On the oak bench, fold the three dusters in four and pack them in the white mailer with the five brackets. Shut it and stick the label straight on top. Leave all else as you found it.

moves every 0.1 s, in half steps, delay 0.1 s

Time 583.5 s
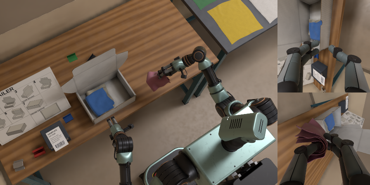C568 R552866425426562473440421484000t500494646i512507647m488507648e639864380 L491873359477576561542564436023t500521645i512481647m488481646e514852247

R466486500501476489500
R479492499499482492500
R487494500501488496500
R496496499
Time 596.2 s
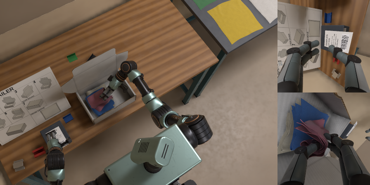C568 R476895404442567454481434428000t500494646i512507647m488507648e554859364 L419873341478576562541564436023t500521645i512481647m488481646e441852229

R504510494500500500500
R501518502503496503500
R497518509506494504500
R495512516506492506500
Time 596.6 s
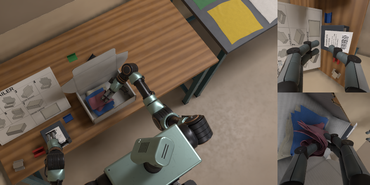C568 R477898402442567453482433428000t500494646i512507647m488507648e554859363 L419873341478576562541565436023t500521645i512481647m488481646e441852229

R492506520508492506500
R490506522508492506500
R489504523506494504500
R490504522504498501500
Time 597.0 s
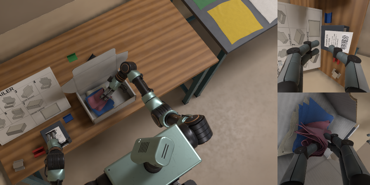C568 R475900406442567454488436424000t500494646i512507647m488507648e553857367 L419873341478576562541565436023t500521645i512481647m488481646e441852229

R492500520
R493500517502500499500
R496500512502500499500
R498498507
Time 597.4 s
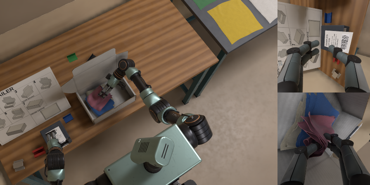C568 R473901411442567454489438423000t500494646i512507647m488507648e550853371 L419873341478576562541565436023t500521645i512481647m488481646e441852229

hold
hold
R502498499
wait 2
R501500497
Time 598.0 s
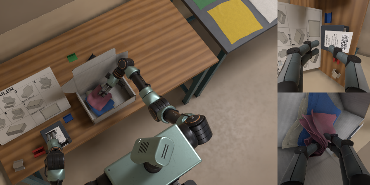C568 R472901412442568455488438422000t500494646i512507647m488507648e549853372 L419873341478576562541565436023t500521645i512481647m488481646e441852229

R501502497
R503506495501498497500
R503508495
R504508492499502496500
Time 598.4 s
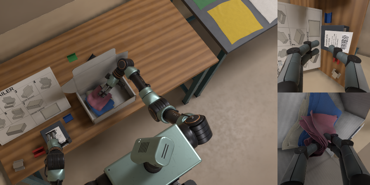C568 R472902411443569454488439422000t500494646i512507647m488507648e549853372 L419873341478576562541565436023t500521645i512481647m488481646e441852229

R504508492495510491500
R504506492491514486500
R504504492489518485500
R504504492486520483500
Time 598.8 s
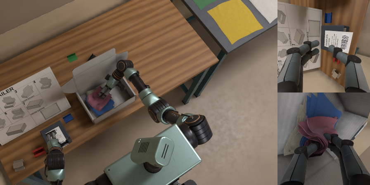C568 R472904410445571456476436427000t500494646i512507647m488507648e549854370 L419873341478576562541565436023t500521645i512481647m488481646e441852229

R502502493487520485500
R501500496487520485500
R501500497487520485500
R501498497485520486500
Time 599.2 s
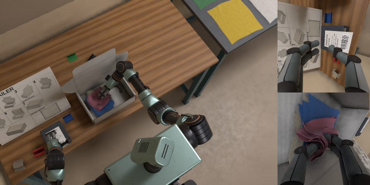C568 R473905409447572456459433439000t500494646i512507647m488507648e548854369 L419873341478576562541565436023t500521645i512481647m488481646e441852229

R501496497487520485500
R502498499487518485500
R502498499489518487500
R502498499491514490500
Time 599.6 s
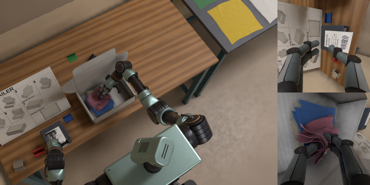C568 R472905409448573456446432450000t500494646i512507647m488507648e548854369 L419873341478576562541565436023t500521645i512481647m488481646e441852229

R501498497494510494500
R502498499
hold
hold
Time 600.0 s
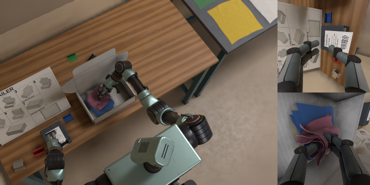C568 R472905409448574457440433456000t500494646i512507647m488506648e548854369 L419873341478576562541565436023t500521645i512481647m488481646e441852229

Rt500523487i500482491m500481490
R499496498t500514491i500490494m500489493
R499494498t500497498i500504498m500504498
R499494498t500484499i500514499m500514499
R501494497t500482500i500515500m500516500
R501494497t500485501i500513501
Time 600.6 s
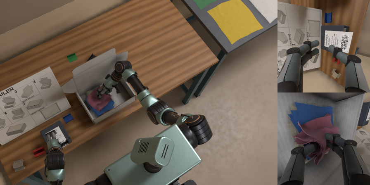C568 R472904409448574457440433456011t500486645i512514646m488514646e547854369 L419873341478576562541565436023t500521645i512481647m488481646e441852229

R499494496t500494501i500506501m500506501
Ri500501500m500501500
hold
R502496499t500501500
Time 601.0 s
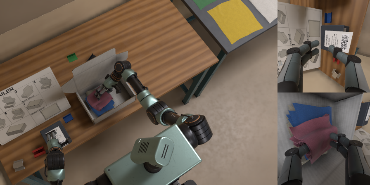C568 R471903408448574457440433456029t500476646i512522646m488522647e547854368 L419873341478576562541565436023t500521645i512481647m488481646e441852229

R503496497500502500500
R504496494
R508498491497502499500
R510498491497504497500
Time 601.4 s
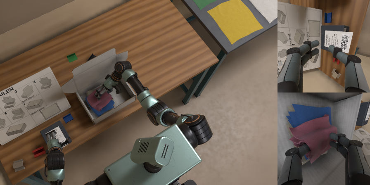C568 R472903408448574457440433457028t500477646i512522646m488522647e548854368 L419873341478576562541565436023t500521645i512481647m488481646e441852229

R513498489497506497500
R515496487496506499500
R515496489496504499500
R515496489497504499500
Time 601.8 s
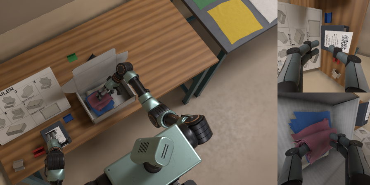C568 R474903406448574457437433461028t500477646i512522646m488522647e549857365 L419873341478576562541565436023t500521645i512481647m488481646e441852229

R516496491
R518498490
R516496492
R515498493
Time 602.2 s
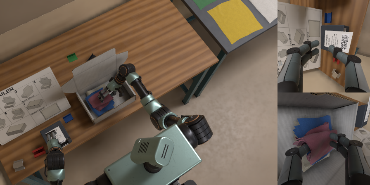C568 R477902404448574458436433463028t500477646i512522646m488522647e553859362 L419873341478576562541565436023t500521645i512481647m488481646e441852229

R511498494
R507498496
hold
hold
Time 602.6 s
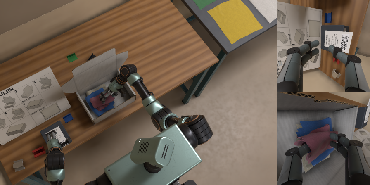C568 R479902403448574458436433463028t500477646i512522646m488522647e554860362 L419873341478576562541565436023t500521645i512481647m488481646e441852229

hold
R500498500
R499496503
R494496506
R490496509
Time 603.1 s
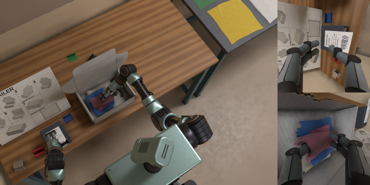C568 R478902403448574457436433463028t500477646i512522646m488522647e553860362 L419873341478576562541565436023t500521645i512481647m488481646e441852229

R487496511
R487496513500498500500
R487494513
R489496510
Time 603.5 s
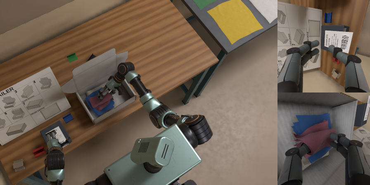C568 R475902406448574457436433462028t500477646i512522646m488522647e550857366 L419873341478576562541565436023t500521645i512481647m488481646e441852229

R492496507
hold
R501496502
hold
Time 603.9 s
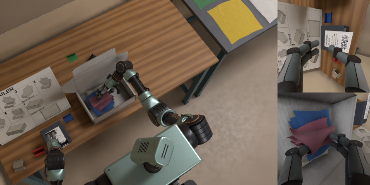C568 R473901407448574457436433462028t500477646i512522646m488522647e549856367 L419873341478576562541565436023t500521645i512481647m488481646e441852229

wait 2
R504500501t500505500i500496500m500495500
R507502502
R507502502t500505500i500496500m500495500
R507502502t500505500i500496500m500495500
R507502502t500505500i500496500m500495500
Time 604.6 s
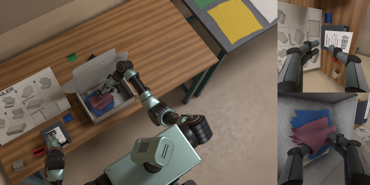C568 R474902408448574457436433462019t500482646i512518646m488517647e549855367 L419873341478576562541565436023t500521645i512481647m488481646e441852229

R507502502t500505500i500496500m500495500
R507502502t500505500i500496500m500495500
R507502502t500505500i500496500m500495500
R507502502t500505500i500496500m500495500
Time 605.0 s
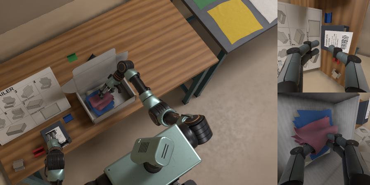C568 R475903409448574457436433462008t500488646i512514646m488512647e550855368 L419873341478576562541565436023t500521645i512481647m488481646e441852229

Rt500505500i500496500m500495500
R504500501t500506500i500495500m500494500
Rt500506499i500495500m500494499
Rt500503499i500494500m500492499
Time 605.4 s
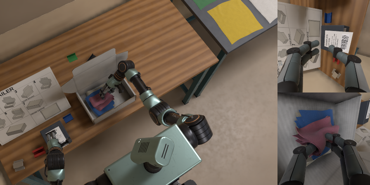C568 R476903409448574457436433462001t500492646i512511647m488509648e550855368 L419873341478576562541565436023t500521645i512481647m488481646e441852229

Ri500493499
Ri500492498m500496498
Rt500504498i500492499
Ri500494499m500495498
Rt500512495i500492496m500488496
Rt500520490i500486492m500483492
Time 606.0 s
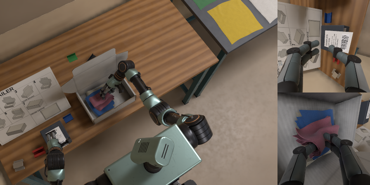C568 R476903409448574457436433462000t500490647i512507649m488507648e550855368 L419873341478576562541565436023t500521645i512481647m488481646e441852229

R502496499t500526485i500482489m500479489
R501492497i500482490
R501488497t500525486
R503482497499500503500i500482491
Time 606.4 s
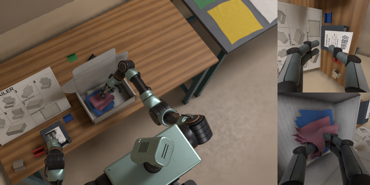C568 R476902409448574457436433462000t500491647i512507647m488506648e550856368 L419873341478576562541565436023t500521645i512481647m488481646e441852229

R503476497
R503472497497500503500
R501470496497500503500
R501470497497500505500
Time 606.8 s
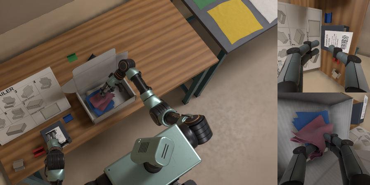C568 R476898409447572456437431463000t500491647i512507647m488506648e551856368 L419873341478576562541565436023t500521645i512481647m488481646e441852229

R501470496497500505500
R501474497
R501478497499500503500
R501484497499500503500
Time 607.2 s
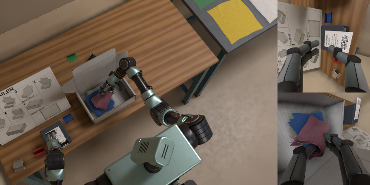C568 R476892408445570455439429464000t500491647i512507647m488506648e552856368 L419873341478576562541565436023t500521645i512481647m488481646e441852229

R503490497
hold
hold
R502498499
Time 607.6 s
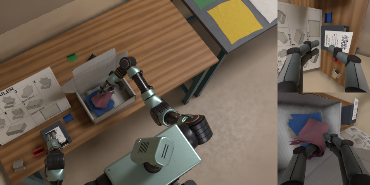C568 R476891408444570455440429465000t500491647i512507647m488506648e552856368 L419873341478576562541565436023t500521645i512481647m488481646e441852229

hold
R502496499498502501500
R501490497496504499500
R500478494491506499500
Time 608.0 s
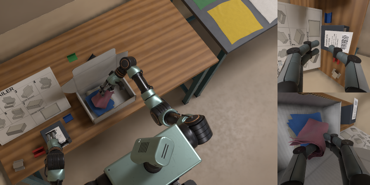C568 R476890408444569455439428466000t500491647i512507647m488506648e552856368 L419873341478576562541565436023t500521645i512481647m488481646e441852229

R499464490487510498500
R498452488480516498500
R498446488476520497500
R498450488473520496500
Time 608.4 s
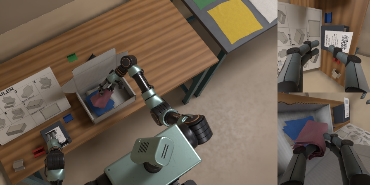C568 R475881406440564452435426482000t500491647i512507647m488506648e553857368 L419873341478576562541565436023t500521645i512481647m488481646e441852229

R499458490473520496500
R501470491473522494500
R503480495473522490500
R503486495474522485500
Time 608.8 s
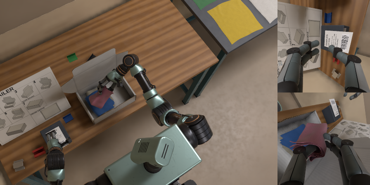C568 R474875404436558450431427504000t500491647i512506647m488506648e554857368 L419873341478576562541564436023t500521645i512481647m488481646e441852229

R503488495474524485500
R503490495474524485500
R503492497474524483500
R503490497474522485500
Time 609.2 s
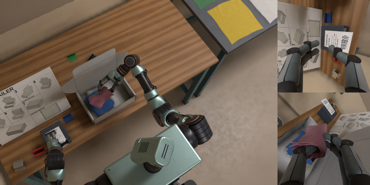C568 R474873403433556451427439529000t500491647i512506647m488506648e555858367 L419873341478576562541565436023t500521645i512481647m488481646e441852229

R503492497476522485500
R503492497476524485500
R503492495474524485500
R503492495474522485500
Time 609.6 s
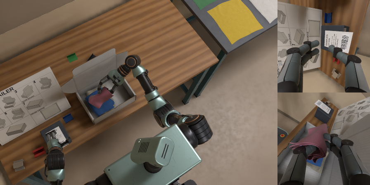C568 R474871403431554452428457554000t500491646i512506647m488506648e556859366 L419873341478576562541565436023t500521645i512481647m488481646e441852229

R503494497474522483500
R503494497474524483500
R503494497474524485500
R503496497474522485500
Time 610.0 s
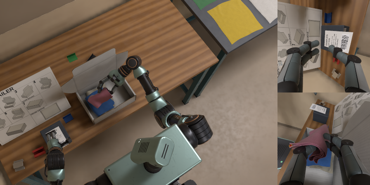C568 R475870402429553454435477573000t500491646i512506647m488506648e558860365 L419873341478576562541564436023t500521645i512481647m488481646e441852229

R501496497474522485500
R501496497476524485500
R501496497476524485500
R503496497474522483500
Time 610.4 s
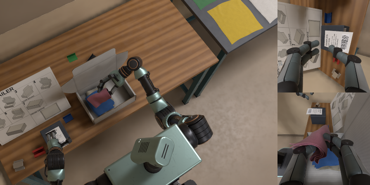C568 R474870402428553456445495584000t500491646i512506647m488506648e558860364 L419873341478576562541565436023t500521645i512481647m488481646e441852229

R503496497474522483500
R501498497474522485500
R501498497474524485500
R502498499472522486500
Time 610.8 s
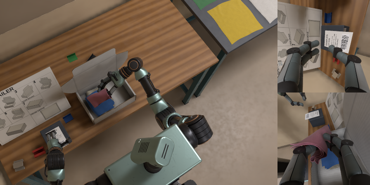C568 R474870402427553457460518590000t500491646i512506647m488506648e559861363 L419873341478576562541565436023t500521645i512481647m488481646e441852229

R502498499472522486500
R502500499472522486500
R501500497473522488500
R501500497473522488500
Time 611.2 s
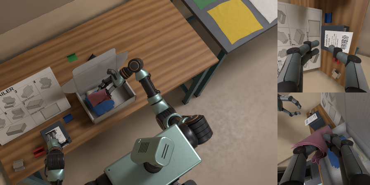C568 R474870402425552459480542589000t500491646i512506647m488506648e560862362 L419873341478576562541565436023t500521645i512481647m488481646e441852229

R501500497472522486500
R501500497474522485500
R501500497474522485500
R502502499472522486500
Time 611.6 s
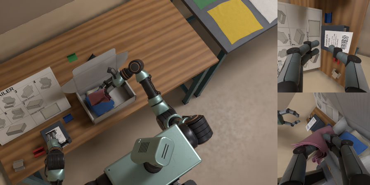C568 R474870402424552461497558582000t500491646i512506647m488506648e560862361 L419873341478576562541565436023t500521645i512481647m488481646e441852229

R502502499472522486500
R502502499472522486500
R501502497472522486500
R501504497472522486500
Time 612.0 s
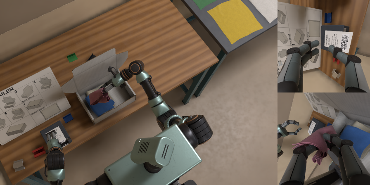C568 R474871402423552462516573567000t500491646i512506647m488506648e560863360 L419873341478576562541565436023t500521645i512481647m488481646e441852229

R499504498475522487500
R500502500472522486500
R502502499472522486500
R502504499475522487500
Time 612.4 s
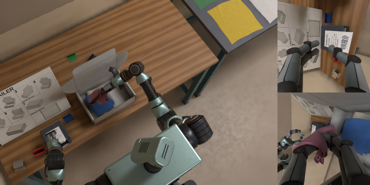C568 R474872402423552464533582547000t500491646i512506647m488506648e561863359 L419873341478576562541565436023t500521645i512481647m488481646e441852229

R501504497477520489500
R502504499482514489500
R502502499487510494500
R500500500492506496500
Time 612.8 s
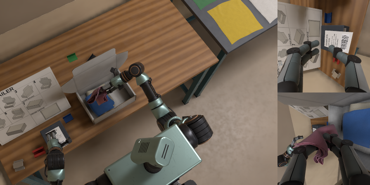C568 R474873402423553466545584530000t500491646i512506647m488506648e561864357 L419873341478576562541565436023t500521645i512481647m488481646e441852229

hold
hold
hold
hold
